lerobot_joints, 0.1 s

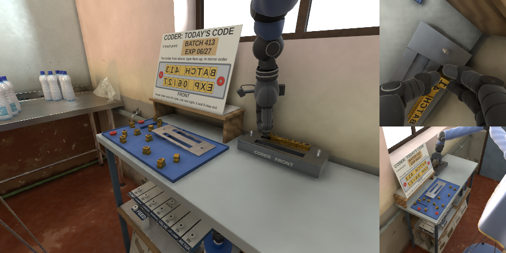R joints 104 44 -113 95 -65 -2 106, 881 -302 75, 24 4 -97, 79 58 22, 6, tips 0 -16 176, 15 9 175, -15 17 178. Torso joints 639. Base. Camera 313 -606 320, 58 73 -36, 78 -63 -2
{"j1.pos": 103.5, "j2.pos": 43.7, "j3.pos": -113.4, "j4.pos": 95.5, "j5.pos": -64.8, "j6.pos": -1.6, "j7.pos": 105.9, "grip.pos": 4, "thumb_x.pos": 0.0, "thumb_y.pos": -15.9, "thumb_z.pos": 175.6, "index_x.pos": 15.2, "index_y.pos": 9.0, "index_z.pos": 175.4, "middle_x.pos": -15.2, "middle_y.pos": 16.8, "middle_z.pos": 178.1, "t1.pos": 638.8, "forward.pos": 0.0, "left.pos": 0.0, "turn_left.pos": 0.0}

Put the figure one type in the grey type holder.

{"j1.pos": 103.2, "j2.pos": 43.9, "j3.pos": -113.5, "j4.pos": 95.2, "j5.pos": -64.6, "j6.pos": -1.7, "j7.pos": 105.4, "grip.pos": 0, "thumb_x.pos": 0.0, "thumb_y.pos": -10.8, "thumb_z.pos": 173.8, "index_x.pos": 15.2, "index_y.pos": 9.6, "index_z.pos": 175.5, "middle_x.pos": -15.2, "middle_y.pos": 8.8, "middle_z.pos": 175.1, "t1.pos": 638.8, "forward.pos": 0.0, "left.pos": 0.0, "turn_left.pos": 0.0}
